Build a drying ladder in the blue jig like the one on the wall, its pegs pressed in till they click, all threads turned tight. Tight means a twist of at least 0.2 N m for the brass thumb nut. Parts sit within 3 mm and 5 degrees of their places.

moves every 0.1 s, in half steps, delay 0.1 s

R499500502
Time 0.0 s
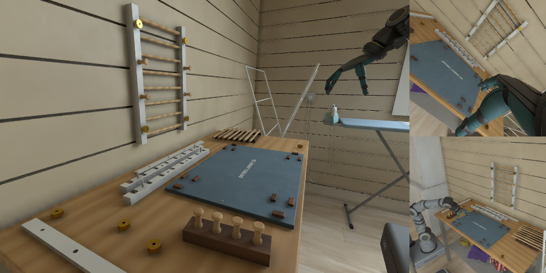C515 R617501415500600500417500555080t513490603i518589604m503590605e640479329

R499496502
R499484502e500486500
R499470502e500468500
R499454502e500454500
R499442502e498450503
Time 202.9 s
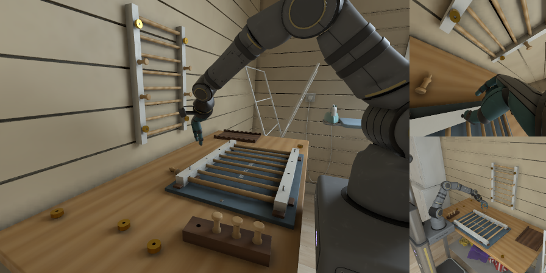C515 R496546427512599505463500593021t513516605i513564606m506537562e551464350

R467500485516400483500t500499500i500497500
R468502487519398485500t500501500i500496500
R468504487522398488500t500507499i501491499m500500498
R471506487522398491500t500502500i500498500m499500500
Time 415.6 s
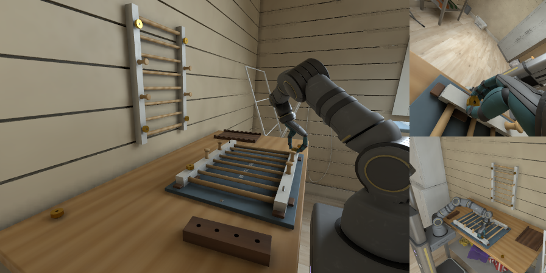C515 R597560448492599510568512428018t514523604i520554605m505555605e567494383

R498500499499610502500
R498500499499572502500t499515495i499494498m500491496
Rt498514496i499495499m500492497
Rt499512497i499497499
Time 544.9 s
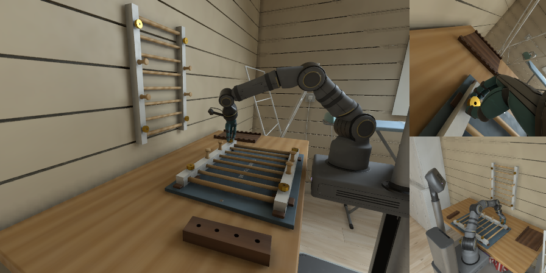C515 R533560482492599489554513583018t514523604i521552606m506555606e597489437

R506500492499544497500
R506500492499550497500
R505500493498576499500
R505500493498604499500
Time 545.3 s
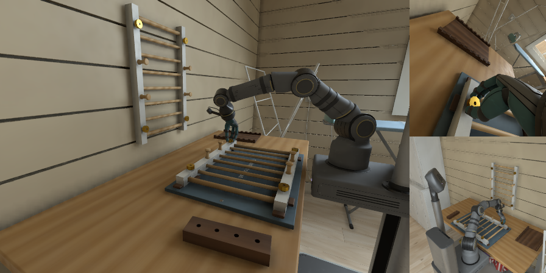C515 R534560482490599492577513563017t515522604i521551605m507554606e593494438

R502500494498616499500
R500500496499606497500
R500500496499568497500
R500500496498532499500
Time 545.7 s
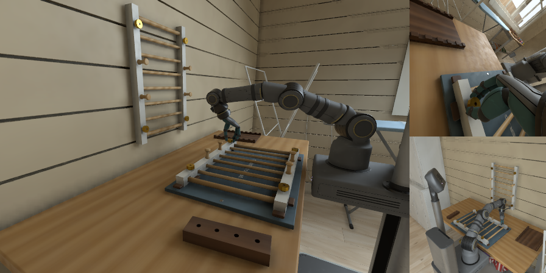C515 R534560482487599501599513500017t512522604i521550605m507555606e586507447

Rt500518494i498492497
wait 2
R500498500500500500500
hold
Rt501518494m498487494
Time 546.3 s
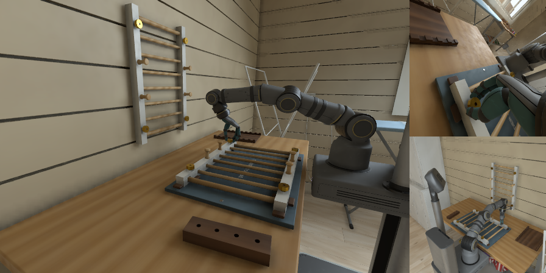C515 R534560483487599501599513492017t512522604i521549605m507554606e586510450

hold
R500498500500500500500
Rt502518495
hold
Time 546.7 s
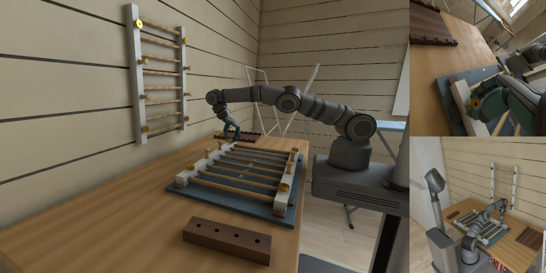C515 R534560483487599501599513492017t512522604i521549605m505554606e586510450

hold
R501498498500498500500t501513496i498495498m500491496
R500498494500496500500t500504499i499499499m500497499
Rt499500500i500501500m500501500
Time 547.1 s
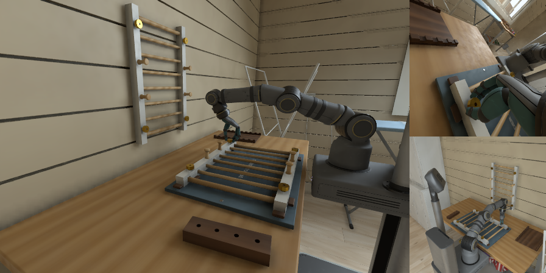C515 R534560483487599501599513492018t513521604i520550605m506554606e586510450

R500498496500490500500t499499500m500502500
R502498496497460501500t499498500i500501500m500502500
R503496497497426501500t499498500i500502500m500502500
R503496499500396500500t500495500i500508500m500506500
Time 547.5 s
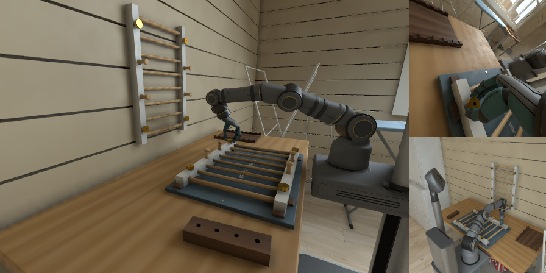C515 R534560482487599499599513507023t513519604i521552605m506556606e586508448

R501498498502378501500t500493500i500513500m500508500
R498498499500370500500i499511500
R496498498500368500500t500499500i499505500m500503499
R496498498500368500500t500502500
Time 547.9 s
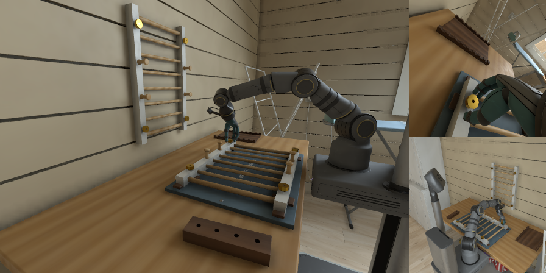C515 R534560481491599490567514573039t512512605i521564605m506564606e593495438

R496498498500368500500
R497496501500370500500
R498496506499370502500
R497494507499372502500
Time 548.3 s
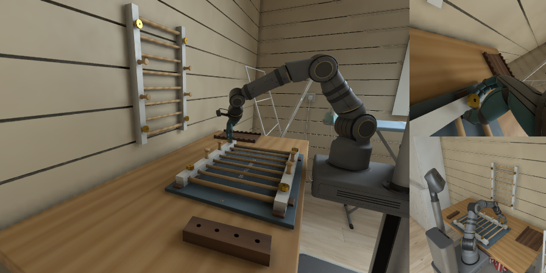C515 R533559481502599487490514599037t513515605i520564605m506564605e605482436

R497494507499376502500
R495494507501384503500
R494496504499390502500
R496496500499394502500
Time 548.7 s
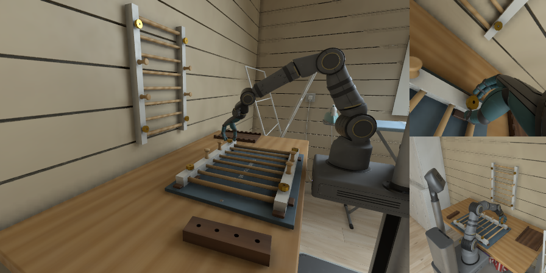C515 R533559482510599492423513563037t513515605i520564605m506564605e615476443

R496496498499394502500
R499498497499392502500
R501500498498388499500
R503502499496380498500
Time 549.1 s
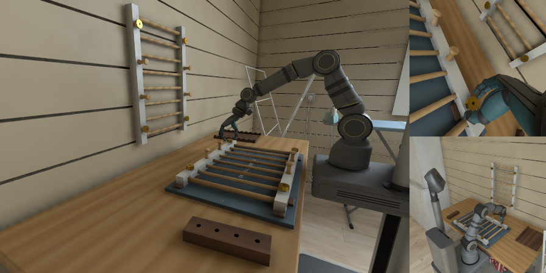C515 R533558482513599501401513501037t513515605i520564605m506564605e619477454

R506504500496372500500
R508506501497370501500
R508506501497368501500
R504504500498370499500
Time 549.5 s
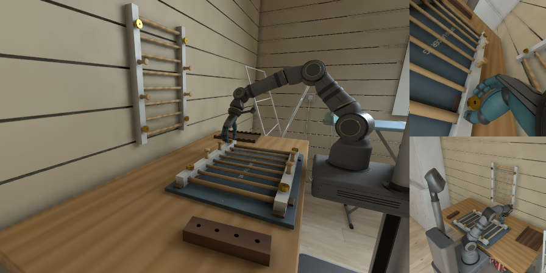C515 R534559482508599511439513422037t513515605i520564605m506564605e613488471

R503502499498370499500
R502502496500370500500
R502500496500372500500
R501500498500380500500
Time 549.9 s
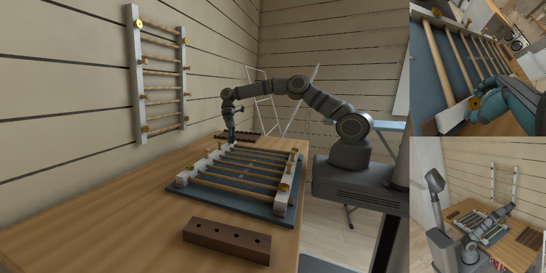C515 R534560482499599513507513401037t513515605i520564605m506564605e604499474

R500500500500396500500
R500500500501432498500
R500498500501468498500
hold
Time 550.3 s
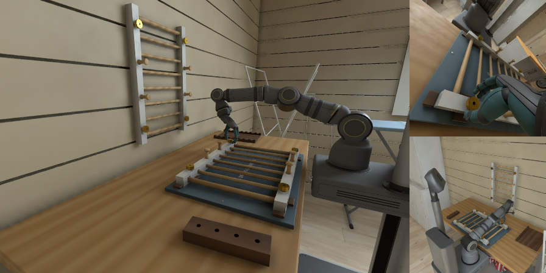C515 R534560481492599510561513422037t513515605i520564605m506564605e592512468

hold
hold
R500500500t500505500i500495500m500495500
R499500502499502502500
Rt500505500i500495500
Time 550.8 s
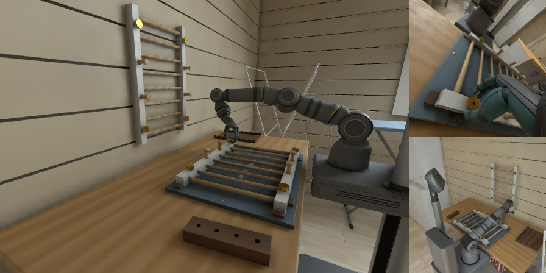C515 R534560481492599510561513422032t513517605i520562605m506562605e592513468

R501500503t500505500i500495500m500495500
R502500501500504500500t500504500i500495500m500495500
R502500501500512500500t500499500i500495500m500495500
R501498498500542500500t500499500i500495500m500495500
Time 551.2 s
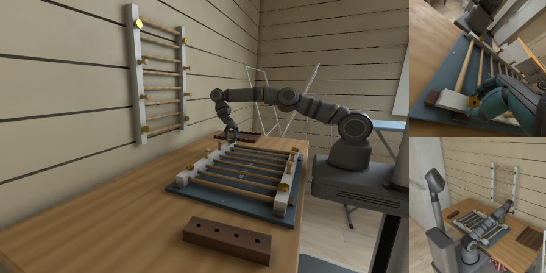C515 R534560482492599510559513421023t512520605i520556605m506556605e592512469

R503498497500576500500t501505499i500498500m500499500
R503498499500608500500t501514497i499496499m499497499
R503500503500624500500t503521494i499494497m499495497
R500500504500632500500t504521493i499493497m499493496
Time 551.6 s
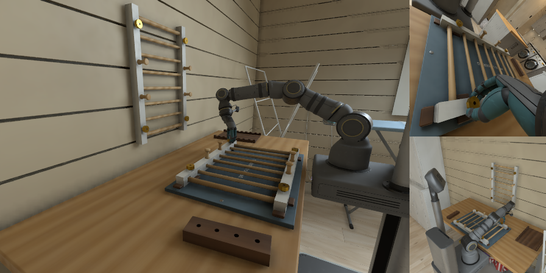C515 R534560481498599513514514402020t511521604i520554606m505554605e599504473

R500500504500634500500t505521494i499491497m500491497
R500500506499636502500t505519494m500491497
R500498506499636502500i498490497
R500496504500634500500
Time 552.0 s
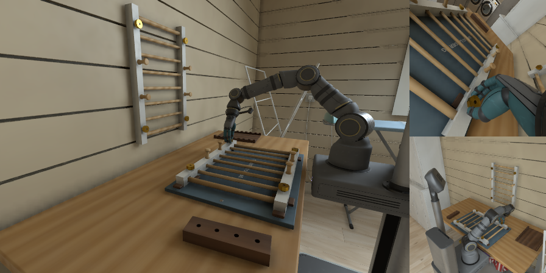C515 R533560482508599510436513425019t511523604i521555605m505555605e612489472

R498494504500632500500
R497494501500624500500
R497494501499614502500
R497494501502606501500
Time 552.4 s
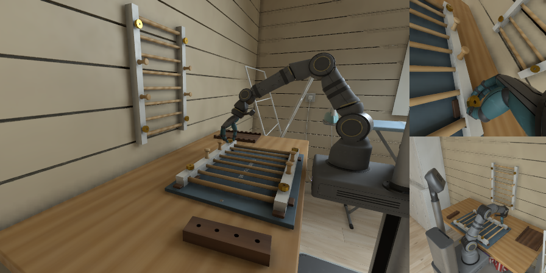C515 R533560482513599499401513504019t512523604i520555605m505555605e619477457

R498494504502600501500
R500494504502598501500
R502494505500600500500
R503494503500606500500
